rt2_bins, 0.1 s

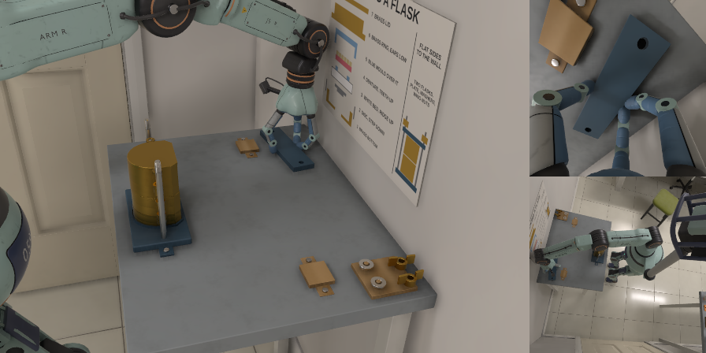R 613 247 10, -7 0 -100, 99 13 -7, 36, tips 0 -44 145, 7 16 139, -7 16 139. Base. Camera 245 -788 605, 24 82 -53, 96 -27 3

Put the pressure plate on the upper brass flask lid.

0 128 128 130 128 128 128 216 128 128 128 128 128 128 128 128 128 128 128 128
